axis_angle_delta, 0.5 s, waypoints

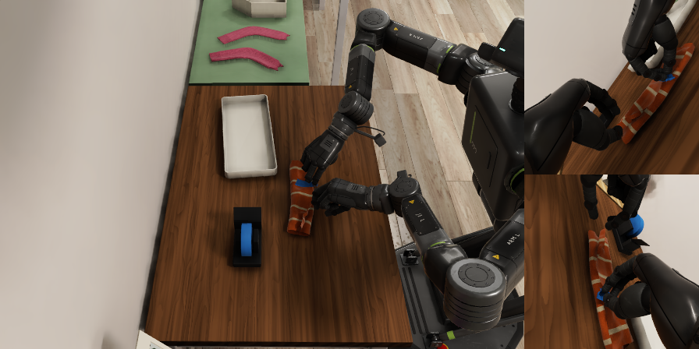R 508 -63 41, 28 0 -96, 62 76 18, 0, tips 15 43 122, 24 55 124, 6 54 124, -10 40 64, -21 40 57. L 501 69 78, 49 -7 -87, -73 50 -46, 16, tips 15 -31 124, 24 -62 125, 6 -63 125, -10 -40 66, -21 -39 59. Base. Camera 683 863 1078, -2 -68 -74, -100 5 -1

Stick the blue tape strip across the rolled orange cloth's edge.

right position: -2.1 -2.0 3.2; rotation: 0.28 -0.28 -0.92 4.5; thumb: 0.0 0.1 0.0; index: 0.0 0.0 0.0; middle: 0.0 -0.1 0.0; ring: 0.0 0.0 -0.5; little: 0.0 0.1 -0.4
left position: -1.0 0.7 0.9; rotation: 0.75 0.60 -0.28 7.5; gripper: 1.6; thumb: 0.0 0.0 0.0; index: 0.0 -0.1 0.0; middle: 0.0 -0.1 0.0; ring: 0.0 0.0 0.0; little: 0.1 0.0 0.0
base: 0.0 0.0 0.0
